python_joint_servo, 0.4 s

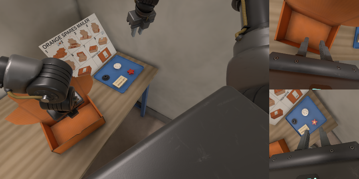R joints 116 47 -111 101 -72 -1 -35, 607 -359 325, 38 -1 -93, -3 -100 0, 28. L joints 107 -4 -120 119 -71 -14 45, 460 60 182, 36 10 -93, 26 -97 0, 32. Torso joints 801. Base. Camera 113 -38 686, 48 -30 -82, -53 -85 0
right.servo_j([2.027, 0.815, -1.935, 1.762, -1.263, -0.024, -0.607])
right.gripper.move(0.028)
left.servo_j([1.869, -0.070, -2.086, 2.068, -1.231, -0.249, 0.789])
left.gripper.move(0.032)
torso.move(0.801)
base.move(0.000, 0.000, 0.000)

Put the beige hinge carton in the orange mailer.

right.servo_j([2.029, 0.823, -1.934, 1.771, -1.265, -0.026, -0.605])
left.servo_j([1.871, -0.074, -2.085, 2.070, -1.233, -0.247, 0.793])
base.move(0.022, 0.001, 0.056)
